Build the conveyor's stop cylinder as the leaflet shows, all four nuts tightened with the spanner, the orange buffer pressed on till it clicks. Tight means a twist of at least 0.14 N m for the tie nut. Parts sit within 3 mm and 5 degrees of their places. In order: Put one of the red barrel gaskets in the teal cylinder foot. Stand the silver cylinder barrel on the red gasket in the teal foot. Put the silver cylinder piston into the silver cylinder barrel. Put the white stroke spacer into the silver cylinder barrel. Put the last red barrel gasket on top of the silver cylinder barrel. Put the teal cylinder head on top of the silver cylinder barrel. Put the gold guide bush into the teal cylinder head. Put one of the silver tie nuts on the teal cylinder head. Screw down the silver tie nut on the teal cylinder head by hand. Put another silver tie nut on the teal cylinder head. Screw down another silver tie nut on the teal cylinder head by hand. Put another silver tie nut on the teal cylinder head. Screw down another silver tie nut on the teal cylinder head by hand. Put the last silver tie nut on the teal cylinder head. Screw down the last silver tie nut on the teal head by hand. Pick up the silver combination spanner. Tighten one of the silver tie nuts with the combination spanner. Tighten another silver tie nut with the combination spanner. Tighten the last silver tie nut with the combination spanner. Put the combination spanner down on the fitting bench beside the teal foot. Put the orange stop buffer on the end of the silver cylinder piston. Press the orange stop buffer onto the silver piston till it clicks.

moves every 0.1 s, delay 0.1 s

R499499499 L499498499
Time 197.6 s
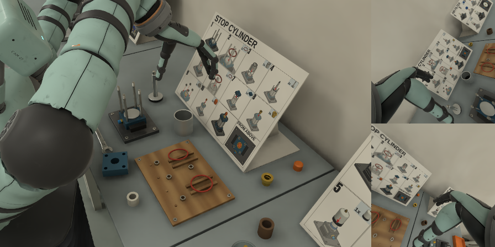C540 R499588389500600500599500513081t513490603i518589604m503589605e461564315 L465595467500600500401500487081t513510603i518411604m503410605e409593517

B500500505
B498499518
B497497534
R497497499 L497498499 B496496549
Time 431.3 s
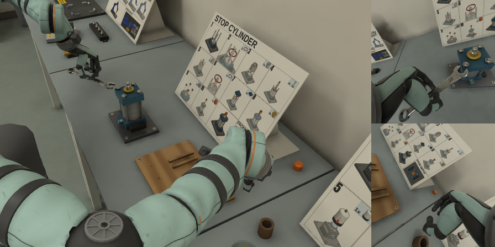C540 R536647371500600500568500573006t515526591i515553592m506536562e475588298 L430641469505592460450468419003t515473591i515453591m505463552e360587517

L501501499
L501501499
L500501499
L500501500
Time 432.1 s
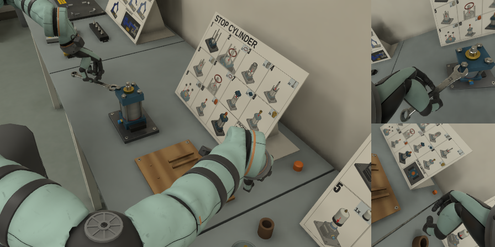C540 R536647371500600500568500573006t515526591i515553592m506536562e475588298 L432643469503592460446468423003t515473591i515453591m505463552e360589517

L500498500500500500500
L498499494500492500500
L496499490500487500500
L497498493500490500500
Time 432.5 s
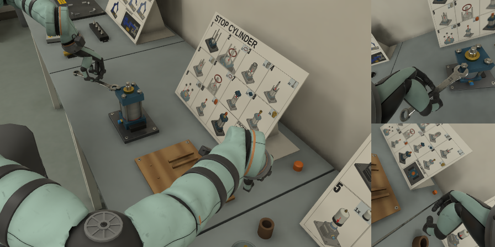C540 R536647371500600500568500573006t515526591i515553592m506536562e475588298 L432643467507592460453468418003t515473591i515453591m505463552e363589516

L499498497500498500500
L503498503501507500500
L505499508500512500500
L504499506500508500500
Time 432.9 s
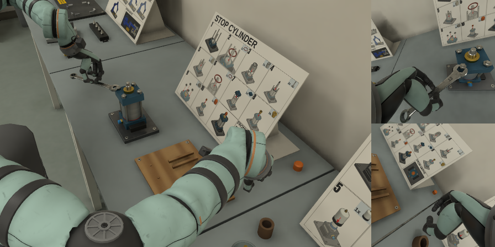C540 R536647371500600500568500573006t515526591i515553592m506536562e475588298 L433643468505592461450468420003t515473591i515453591m505463552e363590516

L502498501
L500498495500496500500
L499498493500492500500e509506499
L500498496
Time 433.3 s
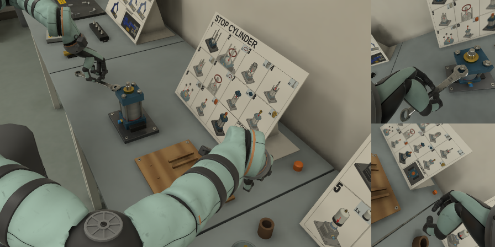C540 R536647371500600500568500573006t515526591i515553592m506536562e475588298 L434643467505592461451468419003t515473591i515453592m505463552e365591516

L501498499
L501498500500501500500
L501498500500502499500
hold
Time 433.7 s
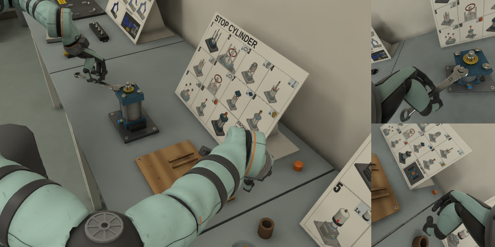C540 R536646371500600500568500573006t515526591i515553592m506536562e475588298 L435643467505592461451468419003t515473591i515453592m505463552e365591516

L499499500500501500500
L499499500
hold
L500498501500501500500
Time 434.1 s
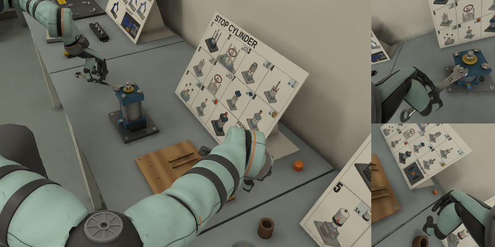C540 R536647371500600500568500573006t515526591i515553592m506536562e475588298 L435643467505592461450468420003t515473591i515453592m505463552e365591516

L502498503503507498500
L504498506506513495500
L505499508507515494500
L506499507507516495500
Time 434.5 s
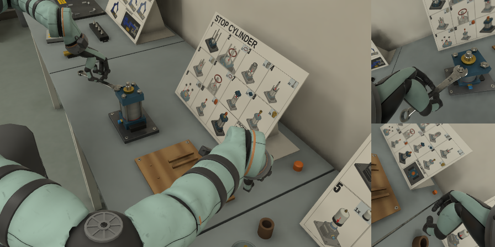C540 R536646371500600500568500573006t515526591i515553592m506536562e475588298 L437643470504594466436477427003t515473591i515452592m505463552e362592516

L507498507504516496500
L507498506501515498500
L504498504501509499500
hold
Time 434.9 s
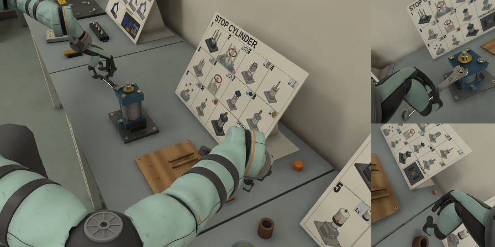C540 R536646371500600500568500573006t515526591i515553592m506536562e475588298 L439643473500595470421482441003t515473591i515452592m505463552e360593516

hold
Lt500494496
hold
hold
